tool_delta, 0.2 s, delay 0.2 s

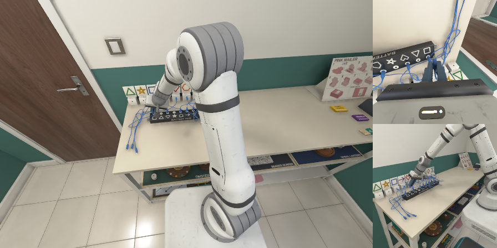R -190 543 570, -41 84 36, -91 -37 -17, 10. Base. Camera 687, 0 76 65, 100 0 0

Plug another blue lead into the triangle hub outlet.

R453460539528457486490 B500500500
